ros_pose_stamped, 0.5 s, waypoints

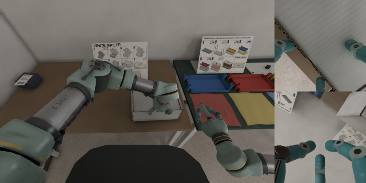R 413 -319 223, 98 1 -21, -2 100 -3, 20, tips 0 -18 146, 16 9 146, -16 9 147. L 476 -124 124, 28 0 -96, 96 2 28, 91, tips 0 53 146, 46 -27 147, -46 -26 147. Base. Head 0 50. Camera 102 -3 724, 64 0 -77, 0 -100 0
right_pose: {position: {x: 0.4130, y: -0.3192, z: 0.2230}, orientation: {x: -0.017, y: 0.776, z: -0.007, w: 0.630}}
right_gripper: {position: 0.0198}
right_thumb: {thumb_x: 0.0000, thumb_y: -0.0178, thumb_z: 0.1463}
right_index: {index_x: 0.0157, index_y: 0.0088, index_z: 0.1464}
right_middle: {middle_x: -0.0157, middle_y: 0.0086, middle_z: 0.1467}
left_pose: {position: {x: 0.4760, y: -0.1242, z: 0.1241}, orientation: {x: 0.695, y: 0.706, z: 0.097, w: 0.101}}
left_gripper: {position: 0.0908}
left_thumb: {thumb_x: 0.0000, thumb_y: 0.0533, thumb_z: 0.1465}
left_index: {index_x: 0.0465, index_y: -0.0273, index_z: 0.1469}
left_middle: {middle_x: -0.0459, middle_y: -0.0264, middle_z: 0.1465}
base: {forward: 0.0000, left: 0.0000, turn_left: 0.000}
head: {pan: 0.001, tilt: 0.872}

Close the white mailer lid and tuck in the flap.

right_pose: {position: {x: 0.4132, y: -0.3193, z: 0.2230}, orientation: {x: -0.017, y: 0.776, z: -0.007, w: 0.630}}
right_gripper: {position: 0.0200}
right_thumb: {thumb_x: 0.0000, thumb_y: -0.0180, thumb_z: 0.1464}
right_index: {index_x: 0.0161, index_y: 0.0083, index_z: 0.1464}
right_middle: {middle_x: -0.0160, middle_y: 0.0088, middle_z: 0.1469}
left_pose: {position: {x: 0.4706, y: -0.1235, z: 0.1468}, orientation: {x: 0.696, y: 0.707, z: 0.084, w: 0.088}}
left_gripper: {position: 0.0873}
left_thumb: {thumb_x: 0.0000, thumb_y: 0.0535, thumb_z: 0.1465}
left_index: {index_x: 0.0434, index_y: -0.0225, index_z: 0.1460}
left_middle: {middle_x: -0.0462, middle_y: -0.0262, middle_z: 0.1466}
